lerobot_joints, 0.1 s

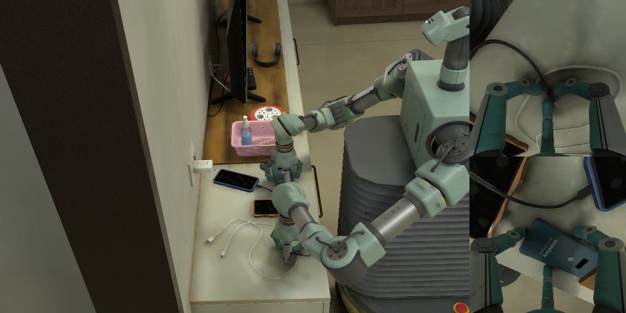R joints 35 27 -40 106 106 -149 -168, 449 -187 15, 0 0 -100, 11 -99 0, 89, tips 0 -49 147, 47 27 147, -47 27 146. L joints 61 31 -83 102 -149 105 117, 451 125 2, 0 0 -100, 18 98 0, 20, tips 0 18 133, 16 -9 133, -15 -9 133. Torso joints 50. Base. Camera 507 1217 1280, 6 -77 -63, -100 -2 -7
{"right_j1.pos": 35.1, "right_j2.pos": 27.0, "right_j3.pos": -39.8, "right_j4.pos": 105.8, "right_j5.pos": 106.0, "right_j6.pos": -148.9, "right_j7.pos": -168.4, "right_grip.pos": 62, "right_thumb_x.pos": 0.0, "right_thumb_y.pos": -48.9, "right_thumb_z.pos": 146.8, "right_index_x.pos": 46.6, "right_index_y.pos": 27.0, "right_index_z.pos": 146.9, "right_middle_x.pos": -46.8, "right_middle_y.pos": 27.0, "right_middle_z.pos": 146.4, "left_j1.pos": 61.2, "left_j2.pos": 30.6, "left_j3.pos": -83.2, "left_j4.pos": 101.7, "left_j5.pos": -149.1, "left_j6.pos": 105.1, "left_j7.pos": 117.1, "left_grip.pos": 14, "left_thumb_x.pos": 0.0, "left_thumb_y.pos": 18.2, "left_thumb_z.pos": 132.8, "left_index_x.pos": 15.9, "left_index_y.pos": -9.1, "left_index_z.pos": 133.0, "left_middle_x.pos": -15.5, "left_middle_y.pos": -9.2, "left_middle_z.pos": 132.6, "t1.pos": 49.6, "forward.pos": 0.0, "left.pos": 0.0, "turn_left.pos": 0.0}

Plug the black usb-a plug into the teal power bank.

{"right_j1.pos": 35.0, "right_j2.pos": 26.9, "right_j3.pos": -39.8, "right_j4.pos": 105.5, "right_j5.pos": 106.1, "right_j6.pos": -148.9, "right_j7.pos": -168.6, "right_grip.pos": 64, "right_thumb_x.pos": 0.0, "right_thumb_y.pos": -48.7, "right_thumb_z.pos": 146.8, "right_index_x.pos": 50.6, "right_index_y.pos": 28.0, "right_index_z.pos": 145.9, "right_middle_x.pos": -47.2, "right_middle_y.pos": 27.1, "right_middle_z.pos": 146.4, "left_j1.pos": 61.1, "left_j2.pos": 30.6, "left_j3.pos": -83.3, "left_j4.pos": 101.7, "left_j5.pos": -149.2, "left_j6.pos": 105.1, "left_j7.pos": 117.1, "left_grip.pos": 8, "left_thumb_x.pos": 0.0, "left_thumb_y.pos": 13.2, "left_thumb_z.pos": 132.8, "left_index_x.pos": 11.5, "left_index_y.pos": -6.5, "left_index_z.pos": 132.9, "left_middle_x.pos": -12.1, "left_middle_y.pos": -6.6, "left_middle_z.pos": 132.5, "t1.pos": 49.5, "forward.pos": -0.1, "left.pos": 0.0, "turn_left.pos": 0.0}
